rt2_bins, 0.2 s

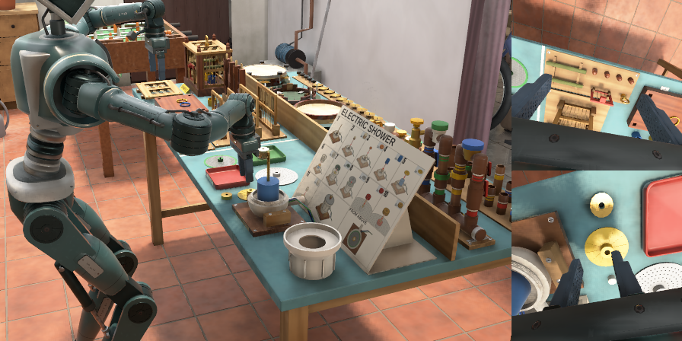R 465 -247 76, 8 0 -100, 3 100 0, 38. L 360 294 253, 0 0 -100, 0 100 0, 110. Base. Camera -124 -1718 791, 35 84 -41, 92 -39 0

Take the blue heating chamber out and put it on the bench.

0 114 109 153 127 102 128 75 128 128 128 128 128 128 0 128 128 128
